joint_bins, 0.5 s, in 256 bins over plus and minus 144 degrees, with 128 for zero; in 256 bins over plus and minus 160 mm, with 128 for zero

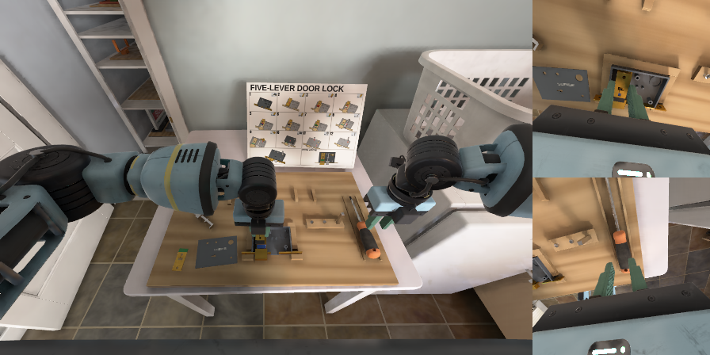R joints 132 59 -115 121 -91 75 61, 433 -277 850, 0 0 -100, 1 -100 0, 26. L joints 110 17 -97 103 79 -83 86, 435 15 802, 1 0 -100, -3 -100 0, 23. Torso joints 376. Base. Head 0 48. Camera 204 -1 1276, 67 0 -74, 0 -100 0

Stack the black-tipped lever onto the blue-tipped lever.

128 128 128 128 128 128 128 60 127 128 128 128 127 128 129 30 128 128 128 128 128 128
